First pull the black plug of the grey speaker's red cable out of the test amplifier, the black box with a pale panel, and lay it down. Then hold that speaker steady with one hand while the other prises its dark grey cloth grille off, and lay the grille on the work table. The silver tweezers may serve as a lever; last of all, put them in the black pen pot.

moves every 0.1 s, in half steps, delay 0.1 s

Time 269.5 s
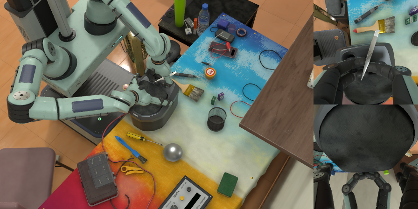C562 R476871463542570558423494563152t500394668i515605668m485605669e363798407 L483873475499600499579500439000t500510659i515494660m485496660e425762528

Rt500487489i500512492m500513491
Rt500488490i500512493m500513492 Lt500491494i500508496m500506496
R495506494492498503500t500493493m500509495 L500500500t500490494i500509496
R487512487483496508500 L501502502
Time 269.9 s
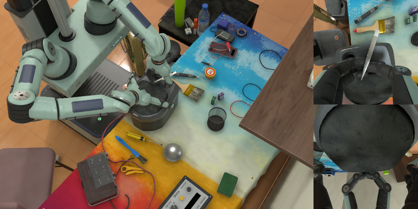C562 R475872463541571557422494563152t500382658i515618661m485617661e363797408 L483873474499600499579500439000t500510659i515494660m485496660e425762528

R485516484479496511500i500501499 L501504502
R484518479477496513500 L501506502t500493496i500507497m500504498
R483518478475494514500 L501508502m500503498
R484518479474494515500 L500506503
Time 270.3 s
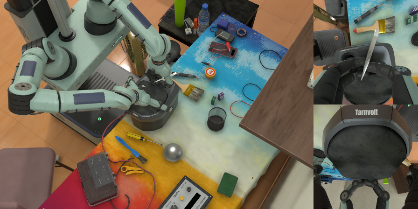C562 R471876458531584544420498560152t500382657i515619660m485619660e366788413 L483874475499600499579500439000t500510659i515494660m485496659e425763527

R487516483475496514500 L500504503
R488512484480496510500 L500504500
R490508490488498507500
hold
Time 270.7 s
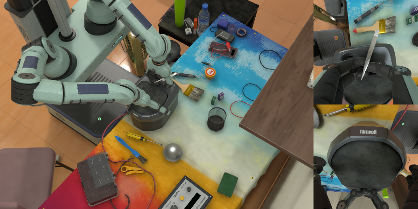C562 R469879455525590535419500559152t500382657i515619660m485619660e370783418 L483875475499600499579500439000t500510659i515494660m485496659e425763527

R500500500
hold
hold
L501500504
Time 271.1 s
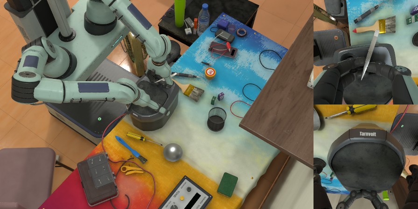C562 R469879455524591534419500559152t500382657i515619660m485619660e370782418 L483875475499600499579500439000t500510659i515494660m485496659e425763527

L503500508
L509498511
L517494512
L542476495502492499500
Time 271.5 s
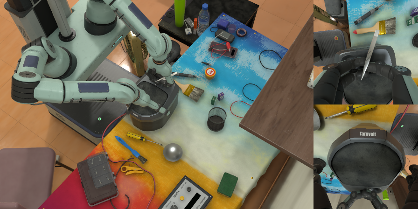C562 R469879455525591534419500559152t500382657i515619660m485619660e370782418 L485875477499600499579500439000t500510659i515494660m485496659e426762528

L566458472503484498500
L581464451502482499500
L580482441502482499500t500493495i500507496m500503499
L579500432500482500500t500492494i500508495m500504498
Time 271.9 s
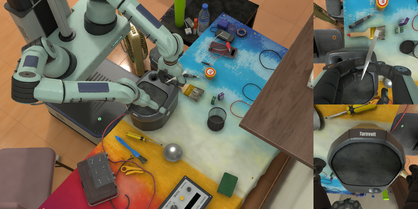C562 R469879455525591534419500559152t500382657i515619660m485619660e370782418 L500868468500600500586501449000t500510659i515494660m485496659e436770521

L571512425499484498500t500491494i500509495
L562518430499486498500t500490494m500505498
L557518436499488498500
L548526438497488500500
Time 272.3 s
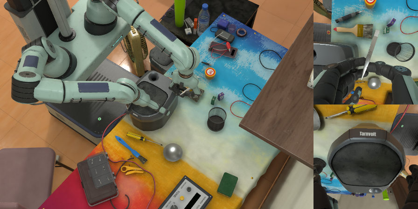C562 R469879455525591534419500559152t500382657i515619660m485619660e370782418 L514871454500600501591501458000t500510659i515494660m485496659e449786512

L536544435497488500500
L522560433499490498500
L505576438499492498500
L492586443497494500500
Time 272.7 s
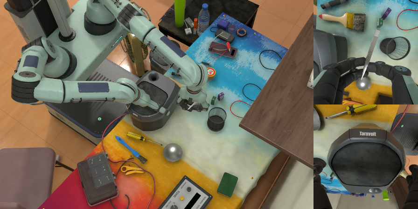C562 R469879455525591534419500559152t500382657i515619660m485619660e370782418 L519885439500600501594500466000t500510659i515494660m485496659e460806506

L486590445497494500500
L485584448497494500500
L488570461
L492552473500498500500
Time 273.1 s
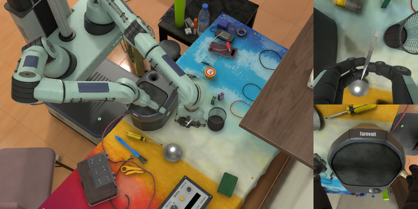C562 R469879455525591534419500559152t500382657i515619660m485619660e370782418 L516900431500600500595500469000t500510659i515494660m485496659e463825502

L494544479500498500500t500492495m500503499
L497548487t500493495i500508496m500502499
L500546493t500493496i500507496e514554505
L500538497e507534502
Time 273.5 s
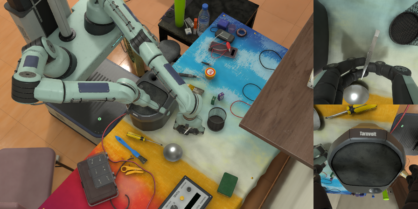C562 R469879455525591534419500559152t500382657i515619660m485619660e370782418 L515910428500600500595500469000t500510659i515494660m485496659e468840503

L502532499e505526504
L502516499e504514502
L502506499499498498500e503510500
Le501504502
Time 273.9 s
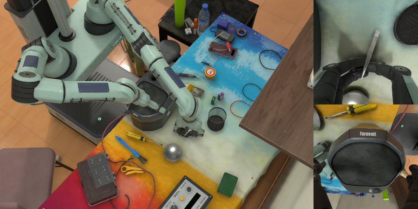C562 R469879455525591534419500559152t500382657i515619660m485619660e370782418 L515914428500600500595500470000t500510659i515494660m485496659e469844503

L500500500500500500500
hold
Lt500497498i500504498m500501500
L500502500t500500501i500501500m500501500
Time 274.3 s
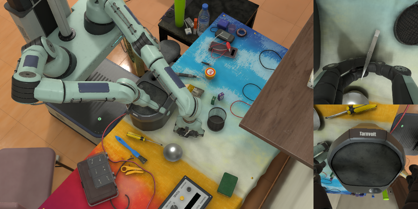C562 R469879455524591534419500559152t500382657i515619660m485619660e370782418 L515914428500600500595500470000t500510659i515494660m485496659e469844503

Lt500501500i500499500m500499500
hold
Lt500501499i500499500m500498500
Lt500501499i500499500m500498500
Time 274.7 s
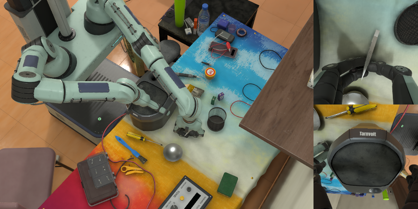C562 R469879455525591534419500559152t500382657i515619660m485619660e370782418 L515914428500600500595500470000t500512659i515492661m485495659e469844503

Lt500505499i500494499m500493500
Lt500509499i500489499m500486500
Lt500512499i500486499m500481500
Lt500512500i500485499m500479500
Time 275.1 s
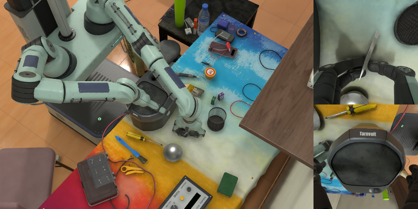C562 R469879455525591534419500559152t500382657i515619660m485619660e370782418 L515914428500600500595500470015t500520658i515483660m485484659e469844503

Lt500511502i500485499m500479500
Lt500506501i500487499m500483500
Lt500502500
hold
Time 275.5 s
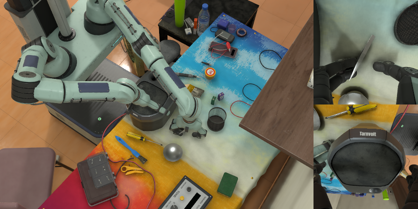C562 R469879455525591534419500559152t500382657i515619660m485619660e370782418 L515914428500600500595500470043t500530659i515467659m485463659e469844503

Li500503501m500499501
Li500506501m500503501
Li500507501m500505501
Li500506500m500506501
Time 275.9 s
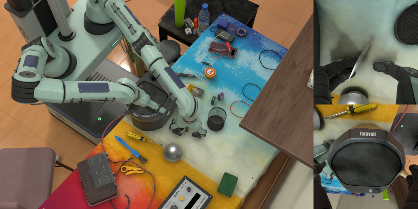C562 R469879455525591534419500559152t500382657i515619660m485619660e370782418 L515914428500600500595500470040t500529659i515470660m485465659e469844503

Li500505500m500506501
Lm500505501
Lm500505501
hold
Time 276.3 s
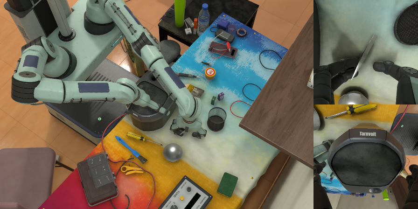C562 R469879455525591534419500559152t500382657i515619660m485619660e370782418 L515914428500600500595500470034t500529659i515474660m485472660e469844503

Lm500503500
Lm500502500
Li500499500
hold
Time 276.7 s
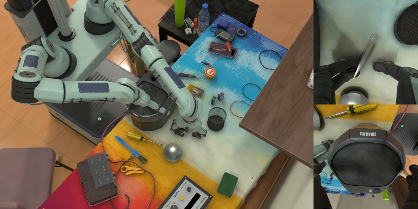C562 R469879455525591534419500559152t500382657i515619660m485619660e370782418 L515914428500600500595500470033t500529659i515474660m485474660e469844503

Li500498500m500499500
L500494500t500504500i500495500m500495500
L500486500t500507500i500492500m500490500e490474493
L500488500t500510505i500490505m500486505e487470493
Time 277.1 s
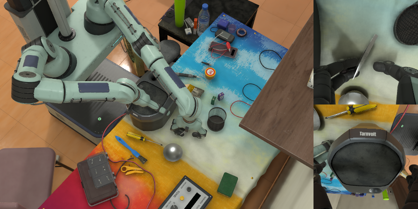C562 R469879455524591534419500559152t500382657i515619660m485619660e370782418 L516913427500600500595500470040t500532659i515470660m485470660e468842503

Lt500509507i500491507m500485508e492484496
Lm500488509
L500500500i500497503m500492506
hold
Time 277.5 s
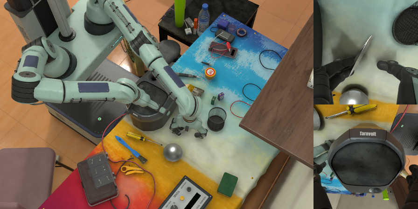C562 R469879455525591534419500559152t500382657i515619660m485619660e370782418 L516912428500600500595500470060t500541666i515461667m485456669e467840502

Li500500501m500497503
Lm500498502
Lt500501501i500500502m500499502
L502500503t500504506i500496506m500495506e491482495
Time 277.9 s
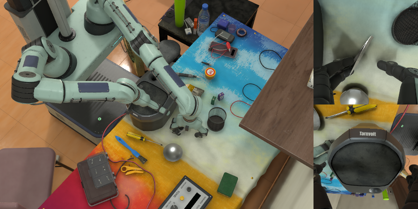C562 R469879455525591534419500559152t500382657i515619660m485619660e370782418 L515912428500600500595500470061t500541666i515460668m485457670e467840502

L502494506t500506510i500493510m500492510e484462495
L502488506t500508509i500489510m500487511
L501486504t500510505i500486507m500482507
L500488500t500511502i500485504m500480503
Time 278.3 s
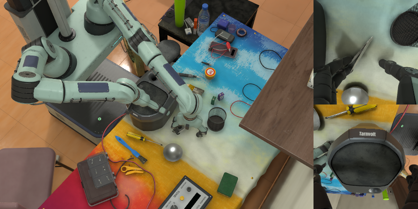C562 R469879455524591534419500559152t500382657i515619660m485619660e370782418 L516909429500600500595500470086t500552677i515445680m485443682e466834502

L499486498i500488501m500485500
L500484500t500504500i500496499m500496498
L500484500i500503498m500507497
L500490500i500505498m500510497
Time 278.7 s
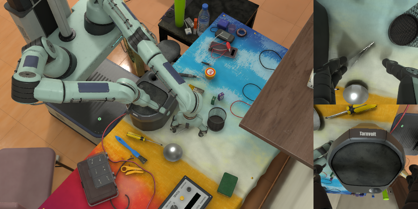C562 R469879455525591534419500559152t500382657i515619660m485619660e370782418 L516906428500600500595500470096t500558677i515441679m485439680e465832502

L500492500
Li500502499
hold
hold
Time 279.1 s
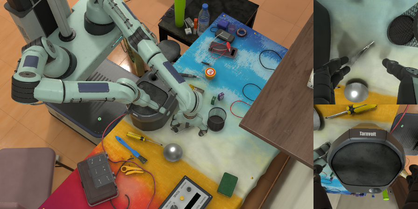C562 R469879455525591534419500559152t500382657i515619660m485619660e370782418 L516905428500600500595500470093t500558677i515444678m485443678e466832502

hold
L501500502500506500500t500501500i500501500m500501500
L502500506500512500500t500498500i500505500m500504500
L502500509500520500500t500494500i500508500m500508500
L502500509500526500500t500490500i500511498m500510498
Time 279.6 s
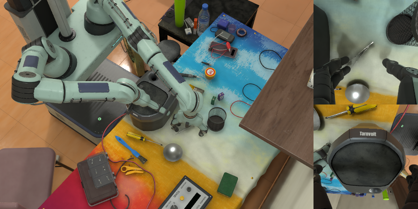C562 R469879455525591534419500559152t500382657i515619660m485619660e370782418 L516905429500600500593500462087t500556677i515447678m485447678e465829502

L503500510500532500500t500490497i500511492m500512493
L504502512500534500500t500489492i500511488m500512488
L504500512500534500500t500489487i500511485m500511485
L504502512500534500500t500489485i500510489m500510488
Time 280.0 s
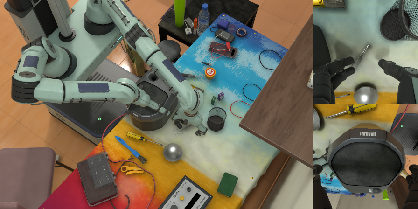C562 R469879455525591534419500559152t500382657i515619660m485619660e370782418 L517905432500600500581500441058t500542670i515463666m485463667e463825501

L501502512500536500500t500490489i500510494m500510493
L501502512500534500500t500493494i500510498m500510498
L503500510500534500500t500496498i500510499m500510499
L504502512500534500500t500497500i500506500m500505500
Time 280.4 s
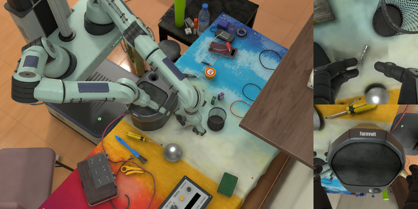C562 R469879455525591534419500559152t500382657i515619660m485619660e370782418 L517906434500600500563500423035t500532658i515474660m485474660e462821502

L503504513500534500500t500495500i500505500m500505500
L501506512500534500500t500493500
L503508510500530500500t500495500
L503510508500524500500t500496500
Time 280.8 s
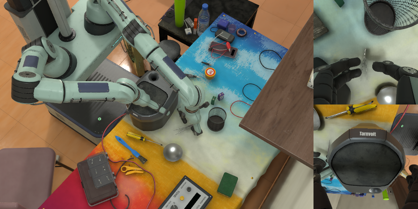C562 R469879455525591534419500559152t500382657i515619660m485619660e370782418 L518907436500600500543500410025t500526659i515479660m485479660e461819502

L502514506500514500500t500499500
L500516503500508500500t500498499i500502499m500503499
L501518502t500499500i500501500m500501500
L500516500t500498499i500501499
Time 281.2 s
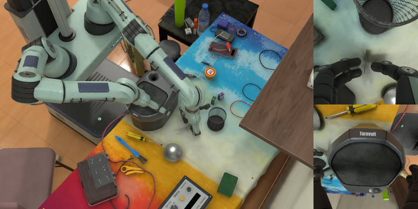C562 R469879455525591534419500559152t500382657i515619660m485619660e370782418 L518910437500600500536500407022t500524658i515480660m485480660e461820502

Lt500498500i500499500m500499500
L500502500
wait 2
L500502500
L500504500
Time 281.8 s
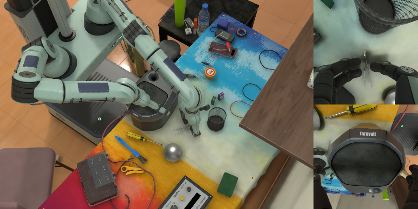C562 R469879455525591534419500559152t500382657i515619660m485619660e370782418 L518912437500600500536500407020t500522658i515479660m485480660e461820502

L500508500
L500510500
L500510500
L500506500
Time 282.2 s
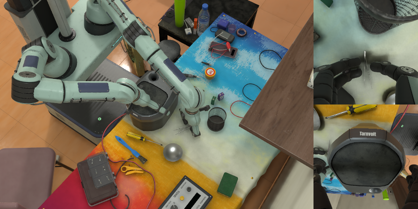C562 R469879455525591534419500559152t500382657i515619660m485619660e370782418 L518913437500600500536500407020t500522658i515479660m485480660e461822501

L500506500
L500506500
L501506502
L501504502
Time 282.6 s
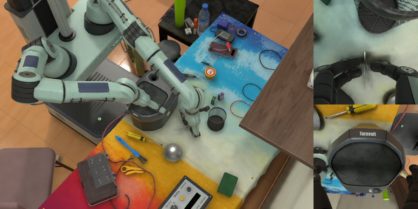C562 R469879455525591534419500559152t500382657i515619660m485619660e370782418 L518915437500600500536500407020t500522658i515479660m485480660e461822501

L500506500
L500508500
L500500500i500500501
Lt500501501m500500501
